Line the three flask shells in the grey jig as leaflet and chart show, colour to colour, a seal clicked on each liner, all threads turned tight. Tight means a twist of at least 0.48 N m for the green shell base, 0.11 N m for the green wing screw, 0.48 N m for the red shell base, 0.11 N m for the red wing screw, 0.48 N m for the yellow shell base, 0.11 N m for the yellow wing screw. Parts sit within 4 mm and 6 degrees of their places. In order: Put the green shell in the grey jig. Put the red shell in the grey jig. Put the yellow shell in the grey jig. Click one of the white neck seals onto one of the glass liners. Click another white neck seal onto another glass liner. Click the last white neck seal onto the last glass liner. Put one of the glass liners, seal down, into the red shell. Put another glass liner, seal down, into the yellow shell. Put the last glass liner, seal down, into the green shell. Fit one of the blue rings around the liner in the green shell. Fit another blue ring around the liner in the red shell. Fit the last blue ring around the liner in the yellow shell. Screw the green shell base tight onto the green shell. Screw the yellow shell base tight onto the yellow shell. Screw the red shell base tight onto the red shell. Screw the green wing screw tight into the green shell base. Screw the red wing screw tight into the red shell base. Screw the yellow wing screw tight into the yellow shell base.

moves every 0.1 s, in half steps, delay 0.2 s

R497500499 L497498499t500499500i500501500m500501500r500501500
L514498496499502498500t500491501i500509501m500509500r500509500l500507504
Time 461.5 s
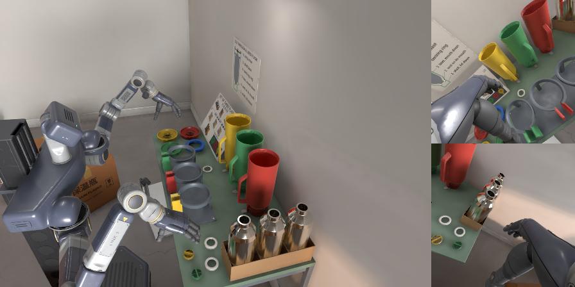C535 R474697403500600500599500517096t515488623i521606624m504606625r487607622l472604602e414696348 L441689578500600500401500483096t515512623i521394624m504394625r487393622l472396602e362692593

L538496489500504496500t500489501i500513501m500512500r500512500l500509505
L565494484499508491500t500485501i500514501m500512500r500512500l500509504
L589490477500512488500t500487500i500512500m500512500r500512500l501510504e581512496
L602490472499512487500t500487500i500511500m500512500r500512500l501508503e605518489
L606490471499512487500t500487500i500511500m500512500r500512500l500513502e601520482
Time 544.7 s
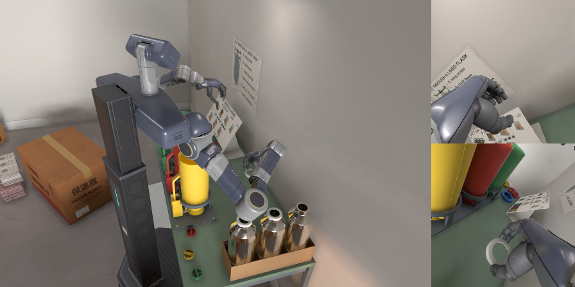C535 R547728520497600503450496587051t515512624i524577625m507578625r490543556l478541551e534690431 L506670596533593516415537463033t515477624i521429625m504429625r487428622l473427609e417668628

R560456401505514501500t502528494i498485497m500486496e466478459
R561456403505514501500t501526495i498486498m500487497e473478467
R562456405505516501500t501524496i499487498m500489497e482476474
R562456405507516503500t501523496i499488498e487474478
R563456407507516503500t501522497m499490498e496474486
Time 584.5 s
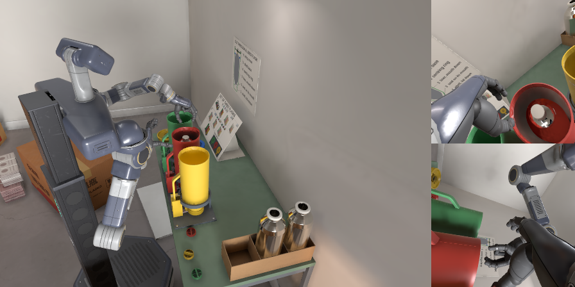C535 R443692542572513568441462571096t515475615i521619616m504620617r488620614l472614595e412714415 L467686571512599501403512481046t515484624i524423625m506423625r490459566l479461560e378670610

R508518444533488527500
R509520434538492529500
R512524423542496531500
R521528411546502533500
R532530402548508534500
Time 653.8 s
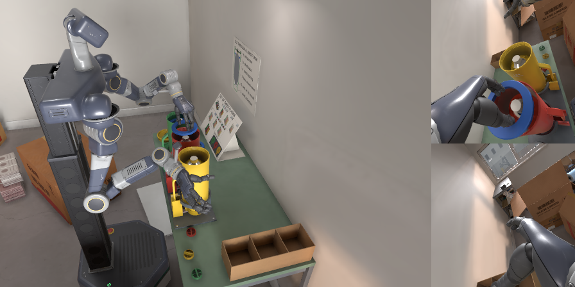C535 R501687444595531495493506400096t516474615i521620615m504620616r488620613l472616594e389709455 L463689561500600500430500572058t515481628i522407627m506409627r490460566l478461559e402683624

hold
Lt506562477i506479494
hold
hold
hold
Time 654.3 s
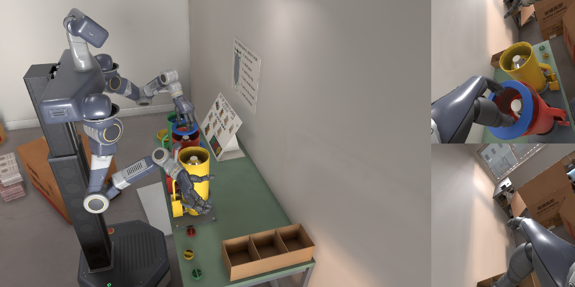C535 R501687443595531495493505400096t516474615i521620615m504620616r488620613l472616594e389709455 L463689561500600500430500572058t515481628i522407627m506409627r490460566l478461559e402683624

L503518493496500500500t506562477i507480494
L507538489491500501500t506562477
L506548490493500500500
L501550495t507562477
L499550498
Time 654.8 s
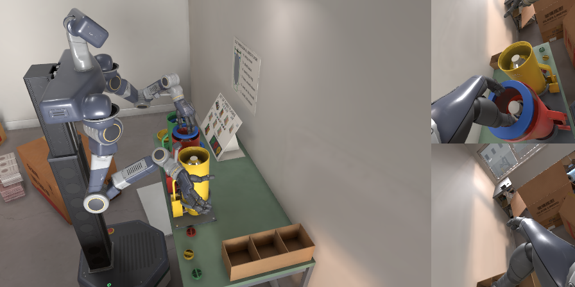C535 R501687443595531495493505400096t516474615i521620615m504620616r488620613l472616594e389709455 L465694560499600496430502572058t516481628i522407627m506409627r490460566l478461559e400686622

L497548499t508562477
L497542499
L497532499e481512492
L497518499t508561477
Lt508561478
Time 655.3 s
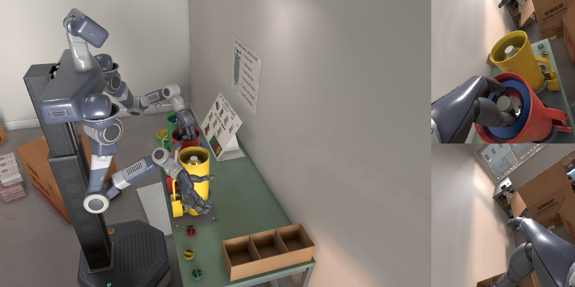C535 R501687443595531495493506400096t516474615i521620615m504620616r488620613l472616594e389709455 L465707559500600496430503571058t517481628i524407626m506409627r490460566l478461559e392694616

L500508500t507561478
Li505481495
hold
Li505482495
Lt501542491i502496499m498488498
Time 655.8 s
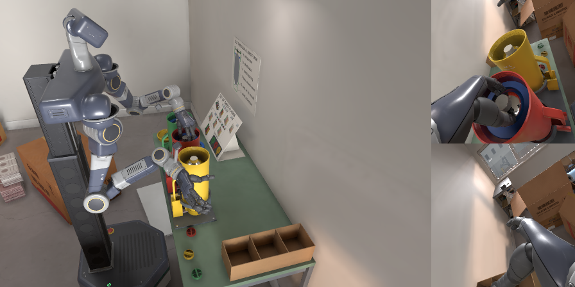C535 R501687443595531495493506400096t516474615i521620615m504620616r488620613l472616594e389709455 L465708559499600496430503572058t518481628i524407627m506409627r490460566l478461559e391694617

L502506496t498531495i500505499m500506499
L508506493t497528496i500506499m500510499
L507504491t498522497i500505499m500498500
L505504492t498512497i500497499m500499500
L504504495t499501499i500497500m500499500r500500499
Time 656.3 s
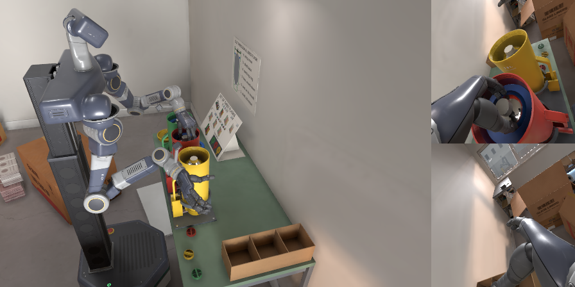C535 R501687443595531495493506400096t516474615i521620615m504620616r488620613l472616594e389710455 L466708558500600495430503572058t516493627i523419626m506421625r490460566l478461559e392694616

L504504495t500501499r500500498l501500499
hold
L502502499t501502500l500500498
L502502499
L501496497
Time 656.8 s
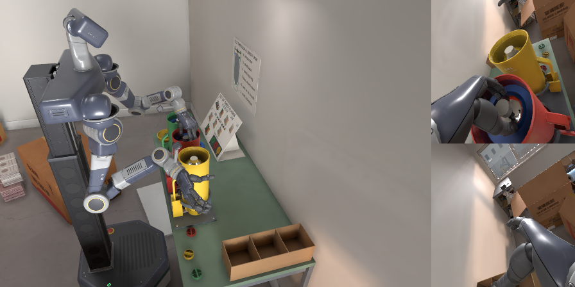C535 R500687444595531495493506400096t516474615i521620615m504620616r488620613l472616594e389709455 L467708557500600496430503572059t516494626i523419625m506422625r490460564l479461558e394694616

L501470497
L501444497t499500499i500501500m500503500r500499499
L499432498t499498500m500504500
L497436499t499497500i500504500
L497460499t499504499i500503500m500498501r500501503l501500503
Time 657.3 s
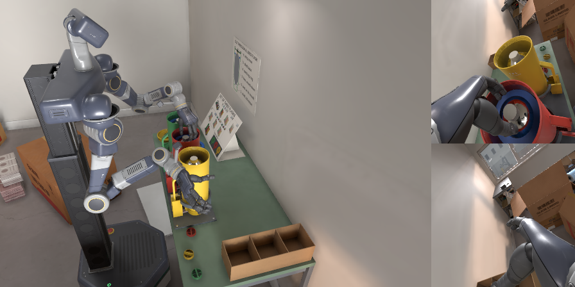C535 R501687444595531495493505400096t516474615i521620615m504620616r488620613l472616594e389710455 L468700556500600496430503571059t516495626i523418626m506423625r490459564l478461557e398691618

Lt499497499
Lt500496499
Lt500493499
L497500499t500498500i500502500m500502500
Lt501481497i499511498m500510497r500499498l500500498
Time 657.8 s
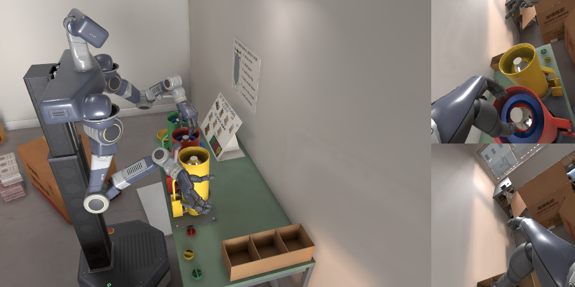C535 R501687443595531495493506400096t516474615i521620615m504620616r488620613l472616594e389709455 L468693556500600496430503572054t515491625i523422626m506422626r490460566l479461560e403686620

L504496511500498500500t500495500i500502500m500501500r500499500l500500499
L520492534498494501500t500496500
L536494560497490499500i501495501r500500501l500500501
L548502585497486499500
L552514602497484502500
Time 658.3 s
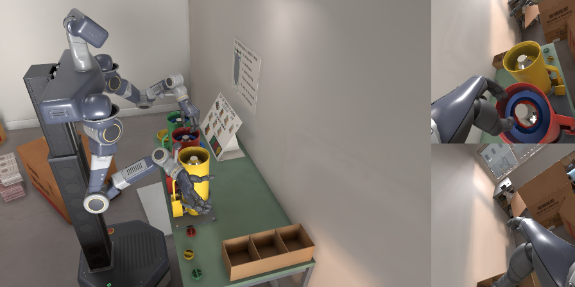C535 R501687443595531495493506400096t516474615i521620615m504620616r488620613l472616594e389709455 L471692561499600495428503569042t515482624i523425625m506424625r490459566l479461559e403686621

L548528604495482503500
L543540603497482502500e482498509
L532550604498482504500e482500509
L519556605498482504500e479504503
L506560604499482503500e475510501
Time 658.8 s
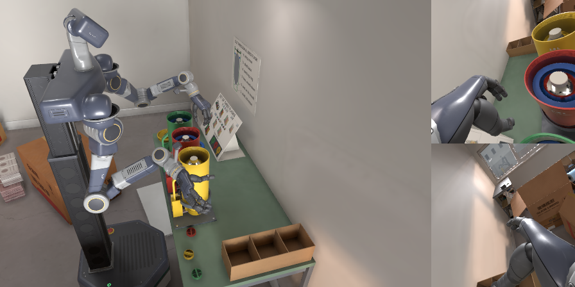C535 R501687444595531495493506400096t516474615i521620615m504620616r488620613l472616594e389709455 L484700589498600491418504557043t515482625i524424626m506424626r490460566l479461560e399685623

L498564602499484503500e474510499
L489566599499484503500
L481568597499482503500
L476572593499480503500
L474574590501480502500
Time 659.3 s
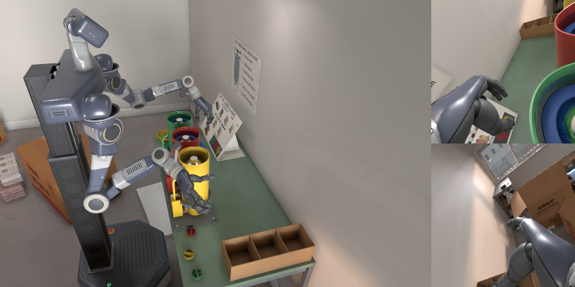C535 R501687444595531495493506400096t516474615i521620615m504620616r488620613l472616594e389709455 L485718617496599488410502543043t515482625i524424626m506424626r490460566l479461560e392687624

L472578586503480501500
L470582578504480500500e483510494
L468590571506480499500e483512491
L468596563508480498500e488518484
L470600555511478498500e493520481
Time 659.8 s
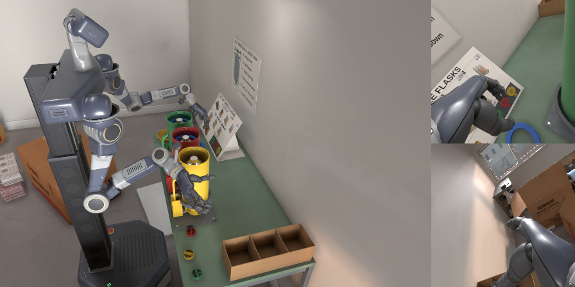C535 R501687444595531495493505400096t516474615i521620615m504620616r488620613l472616594e389709455 L478740641497599488403500525043t515482625i524424626m506424626r490460566l479461560e387691622

L471604545511478498500e499518479
L477608535512480497500e508518479
L483600522511484498500
L488580512509488499500
L493552504507492500500
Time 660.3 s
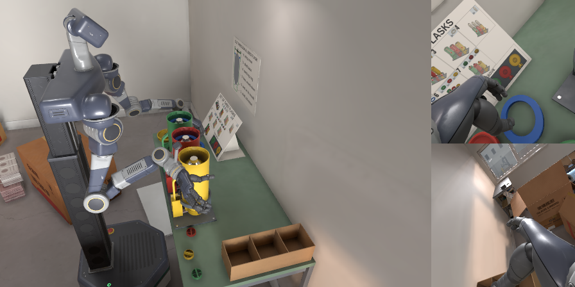C535 R500687444595531495493505400096t516474615i521620615m504620616r488620613l472616594e389709455 L470769654500600496400500506043t515482625i524424626m506424626r490460566l479461560e386695617

L497522499
hold
hold
hold
hold
hold
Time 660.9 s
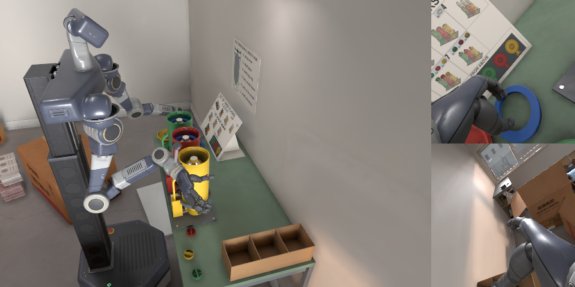C535 R501687444595531495493505400096t516474615i521620615m504620616r488620613l472616594e389709455 L469778656500600500400500501043t515482625i524424626m506424626r490460566l479461560e389697614

L501496497
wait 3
L496514498
L496528498501500497500
L496532498
L497528499t500503500i500497500m500497500
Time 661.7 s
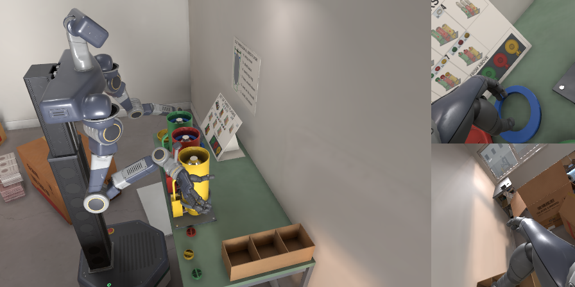C535 R500687444595531495493505400096t516474615i521620615m504620616r488620613l472616594e389709455 L469780655500600500400500501043t515482625i524424626m506424626r490460566l479461560e390697614

L497518499t500512500i500488500m500489500
Lt500520500i500481500m500481500
Lt500525499i500476499m500474499
L495500499t500530497i500478498m500469499
L493500497t500537493i500478496m500468497
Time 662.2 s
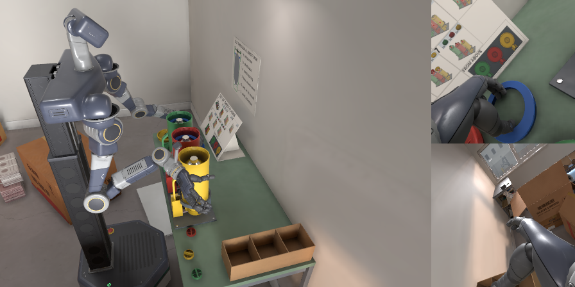C535 R501687444595531495493505400096t516474615i521620615m504620616r488620613l472616594e389709455 L469786656501600500400501501055t515486625i524415626m506418625r490460566l479461560e394696613

Lt501545489i501478494m500468496
L493502497t501550487i502477492m499466494
L493502497499502503500t502552486i502475491m499463492
L492502498t502555484i502473489m499461490
L491502496t500559482i503472488m499459489
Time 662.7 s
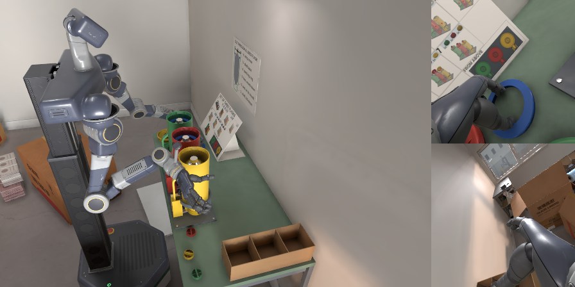C535 R501687444595531495493505400096t516474615i521620615m504620616r488620613l472616594e389709455 L468785656501600501400501501057t515480626i522407628m507409627r490460566l479461560e393696613

L489502497t499563478i503471487m498456487
L490502499t503564478i503469486m498455486
Lt507566478i503469485
L496502498t508566478i504468484m497456486
Lt508567477i504467483
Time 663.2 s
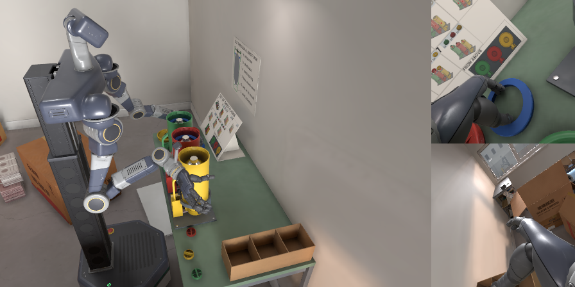C535 R501687444595531495493505400096t516474615i521620615m504620616r488620613l472616594e389709455 L467785656501600501400501502057t514477628i522404627m507406626r490460566l479461560e392697613

Li504466482m496457485
Lt507568478i505466482
Li505465481m495457486
L496490498t508568477i505465480m494458485
L493464497497502499500t508569478
